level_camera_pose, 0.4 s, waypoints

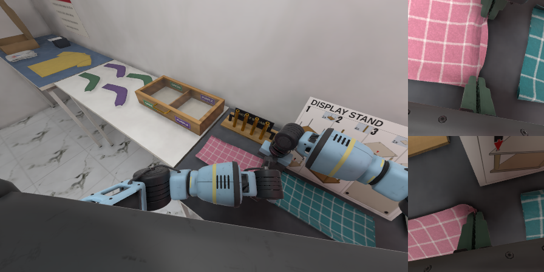R 269 575 314, -5 100 3, 80 6 -60, 2. L 202 573 213, 16 94 30, 81 5 -58, 2. Base. Head 8 50. Camera 1389, 0 76 64, 100 0 0
R567644328495600503580506440002 L550643303516594530581505442002 B500500500 E500500

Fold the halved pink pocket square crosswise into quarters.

R566642330495600504580507440000 L548642305515594531581506442000
